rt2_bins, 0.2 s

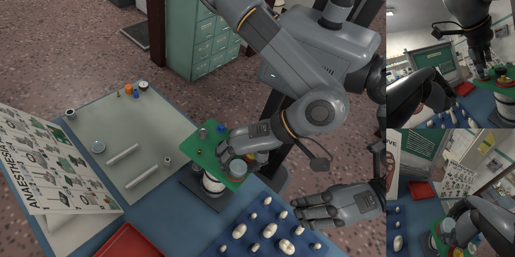R 539 30 243, -1 0 -100, 53 -85 0, 36, tips 17 20 124, 26 72 125, 6 72 124, -14 43 56. L 530 178 235, 23 -53 -82, -84 32 -44, 0, tips 15 -38 123, 24 -49 124, 6 -50 124, -13 -51 121. Base. Camera 849 101 723, -53 -35 -77, -62 78 7

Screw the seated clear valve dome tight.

0 128 129 128 129 127 123 153 128 126 128 128 130 128 128 130 128 128 127 128 128 128 128 128 128 128 255 128 128 128 128 127 128 128 128 128 128 128 128 128 128 128
